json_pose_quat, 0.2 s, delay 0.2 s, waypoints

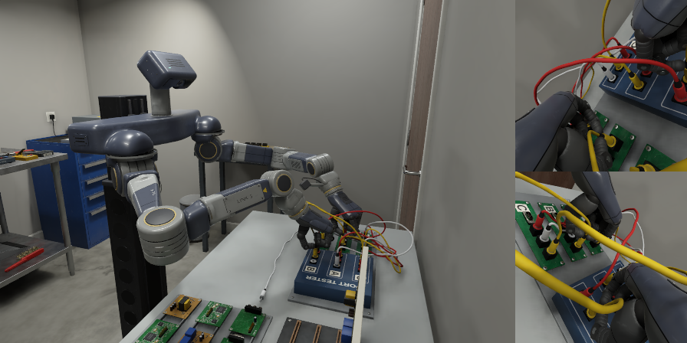R 551 -79 61, 2 2 -100, 87 50 2, 0, tips 17 36 103, 19 56 105, 7 44 66, -10 40 58, -21 40 53. L 613 51 49, 3 -2 -100, -87 50 -3, 0, tips 17 -36 103, 19 -55 105, 7 -44 66, -10 -40 59, -21 -40 53. Base. Camera 684 -917 508, -33 91 -26, 94 34 0
{"right": {"position": [0.551, -0.079, 0.061], "rotation": [0.004, 0.501, 0.865, 0.011], "gripper": 0.000, "thumb": [0.017, 0.036, 0.103], "index": [0.019, 0.056, 0.105], "middle": [0.007, 0.044, 0.066], "ring": [-0.010, 0.040, 0.058], "little": [-0.021, 0.040, 0.053]}, "left": {"position": [0.613, 0.051, 0.049], "rotation": [0.007, -0.501, 0.865, -0.016], "gripper": 0.000, "thumb": [0.017, -0.036, 0.103], "index": [0.019, -0.055, 0.105], "middle": [0.007, -0.044, 0.066], "ring": [-0.010, -0.040, 0.059], "little": [-0.021, -0.040, 0.053]}, "base": [0.000, 0.000, 0.000]}

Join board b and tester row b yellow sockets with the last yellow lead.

{"right": {"position": [0.550, -0.079, 0.056], "rotation": [-0.002, 0.500, 0.866, -0.003], "thumb": [0.018, 0.040, 0.104], "index": [0.020, 0.049, 0.105], "middle": [0.007, 0.045, 0.063], "ring": [-0.010, 0.041, 0.056], "little": [-0.022, 0.042, 0.051]}, "left": {"position": [0.613, 0.051, 0.044], "rotation": [-0.007, -0.503, 0.864, 0.001], "thumb": [0.018, -0.040, 0.104], "index": [0.020, -0.048, 0.105], "middle": [0.007, -0.045, 0.063], "ring": [-0.010, -0.042, 0.057], "little": [-0.022, -0.042, 0.051]}}
